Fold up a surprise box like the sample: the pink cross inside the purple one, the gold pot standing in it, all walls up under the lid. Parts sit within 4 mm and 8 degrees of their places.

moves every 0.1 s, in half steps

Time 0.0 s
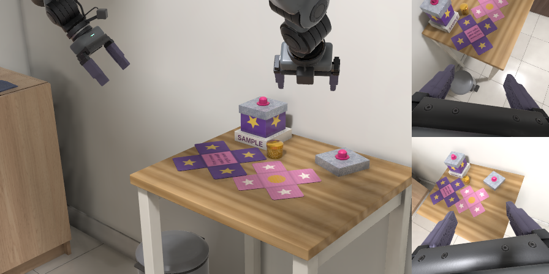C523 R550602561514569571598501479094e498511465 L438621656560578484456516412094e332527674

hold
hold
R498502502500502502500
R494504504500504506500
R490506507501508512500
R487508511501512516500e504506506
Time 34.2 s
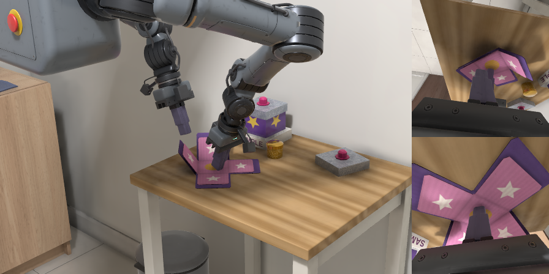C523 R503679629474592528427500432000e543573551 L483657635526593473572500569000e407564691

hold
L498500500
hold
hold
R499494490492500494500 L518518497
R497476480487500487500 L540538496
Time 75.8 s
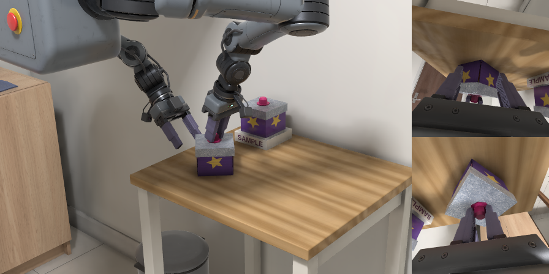C523 R501659632475594525429500430023e546561553 L485669648549571449572500569064e389576690

R500502500
R500498500500500500510
R500496500500500500505
hold
hold
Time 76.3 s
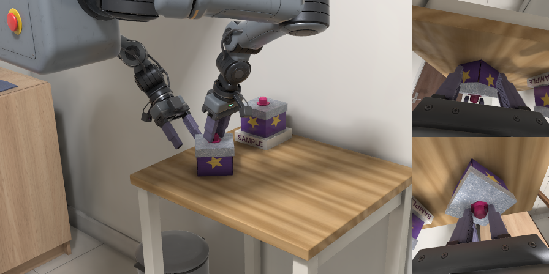C523 R501658632475594525429500430032e546561553 L485669648549571449572500569064e389576690

hold
hold
R502498500 L500498500502500502500
R502484498 L494486506508500508500e504478508
R506466492500500500536 L489470511513498513500e503464514
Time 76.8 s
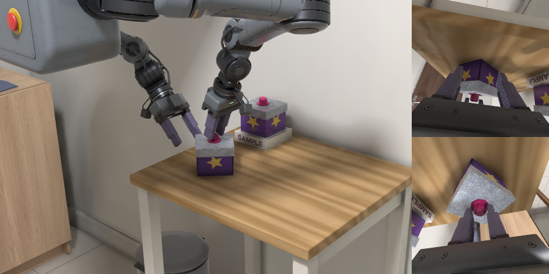C523 R501656631476594525429500430028e546560552 L484666649546575452572500570064e389574691

R523446479 L485456517517498517500
R536436466 L483448517517500517500
R544442456 L485450515517500517500
R545458454e519466447 L485462513517500517500
R536470462 L487474511515500517500
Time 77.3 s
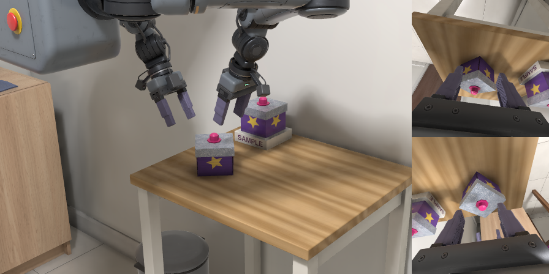C523 R512641621476594525429500430064e552551539 L480654653534588466571499570064e390562694

R526480473 L491484510515500517500
R513492487 L496492504509500511500
hold
hold
R500500500
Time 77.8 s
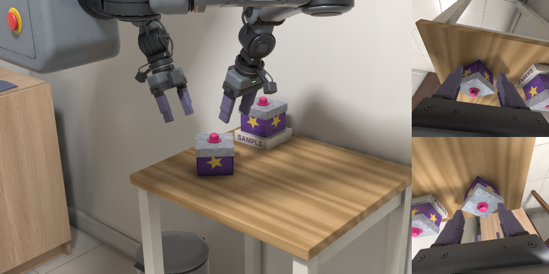C523 R514640618475594525429500430064e553549535 L479652654529591471571500570064e394560694

hold
hold
hold
hold
hold
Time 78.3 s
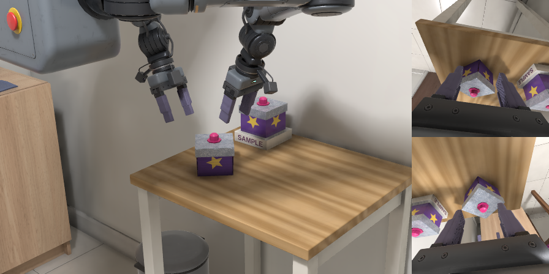C523 R514639618475594525429500430064e553549535 L479652654529591471571500570064e394560694

hold
hold
hold
hold
hold
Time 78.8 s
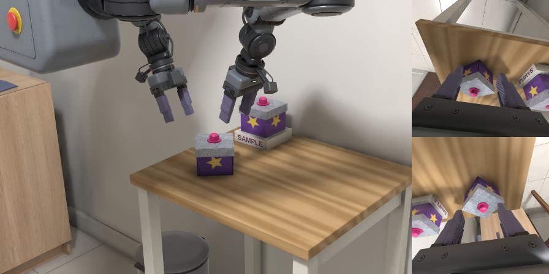C523 R514639618475594525429500430064e553549535 L479653654529591471571500570064e394560694

done
